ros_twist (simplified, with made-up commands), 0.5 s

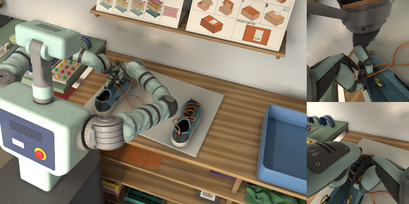R 575 21 88, -37 57 -73, 92 12 -38, 0, tips 15 31 90, 16 45 92, 6 37 56. L 579 39 100, 5 8 -100, -100 1 -4, 6, tips 14 -26 91, 15 -53 92, 6 -37 61. Base. Camera -445 -619 1123, 66 28 -70, 43 -90 5

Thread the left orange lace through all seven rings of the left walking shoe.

right_twist: {linear: {x: -0.003, y: 0.025, z: 0.019}, angular: {x: 0.00, y: 0.00, z: 0.00}}
right_gripper: {position: 0.000}
right_thumb: {thumb_x: 0.002, thumb_y: 0.004, thumb_z: -0.004}
right_index: {index_x: 0.002, index_y: -0.006, index_z: -0.004}
right_middle: {middle_x: 0.000, middle_y: 0.000, middle_z: 0.000}
left_twist: {linear: {x: -0.007, y: 0.047, z: 0.047}, angular: {x: 0.00, y: 0.00, z: 0.00}}
left_gripper: {position: 0.006}
left_thumb: {thumb_x: 0.000, thumb_y: 0.000, thumb_z: 0.000}
left_index: {index_x: 0.000, index_y: 0.000, index_z: 0.000}
left_middle: {middle_x: 0.000, middle_y: 0.000, middle_z: 0.000}
cmd_vel: {linear: {x: 0.000, y: 0.000}, angular: {z: 0.000}}
